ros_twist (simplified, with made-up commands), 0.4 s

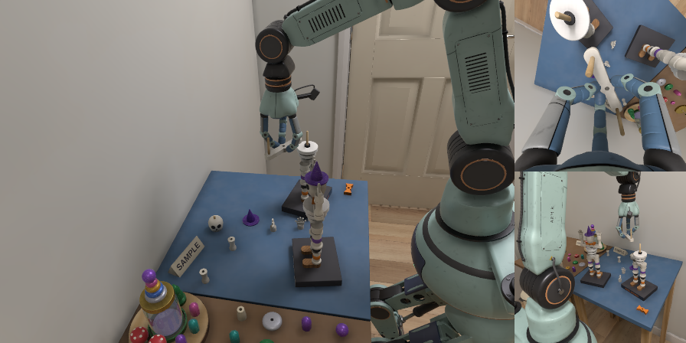R 403 -34 1060, 0 1 -100, 0 100 1, 12, tips 0 -7 146, 23 13 147, -8 4 146. Base. Camera 241 736 1549, 23 -78 -59, -97 -23 -8

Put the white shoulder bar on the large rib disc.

twist: {linear: {x: -0.083, y: -0.147, z: 0.061}, angular: {x: 0.01, y: -0.01, z: 0.57}}
gripper: {position: 0.000}
thumb: {thumb_x: 0.000, thumb_y: 0.000, thumb_z: 0.000}
index: {index_x: 0.000, index_y: 0.000, index_z: 0.000}
middle: {middle_x: 0.000, middle_y: 0.000, middle_z: 0.000}
cmd_vel: {linear: {x: 0.000, y: 0.000}, angular: {z: 0.000}}
